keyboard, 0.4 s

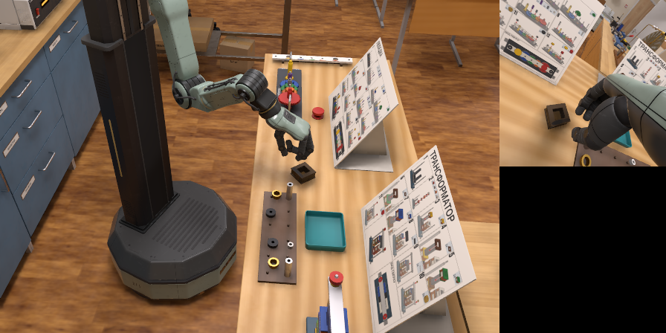R 144 934 1123, 1 100 0, 98 -1 -21, 24, tips 19 35 148, 30 77 150, 8 77 150, -13 48 80. Base. Camera 1053, 1 66 75, 100 -2 0

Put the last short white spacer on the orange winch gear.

> a5 f9 s96 e5 x1
